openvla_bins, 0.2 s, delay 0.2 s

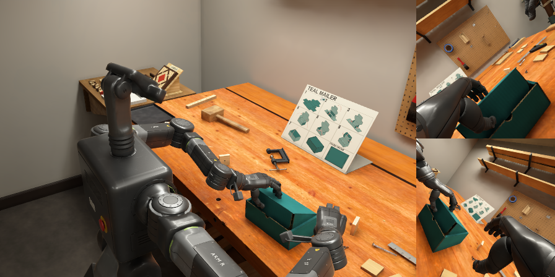R 325 258 1106, 18 47 86, 26 -87 42, 70, tips 15 4 124, 21 89 125, 4 89 126, -13 90 121, -28 91 109. L 215 215 1346, 45 72 53, -85 53 -1, 49, tips 15 -15 124, 21 -80 126, 4 -78 125, -12 -79 122, -27 -81 109. Base. Camera 934, 0 -89 -46

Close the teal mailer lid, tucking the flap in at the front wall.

128 128 128 128 128 128 186 128 128 128 128 128 128 128 128 128 128 128 128 128 128 128 125 130 126 122 118 149 124 128 128 128 129 126 128 128 128 128 128 128 128 128 128 128 128 128 128
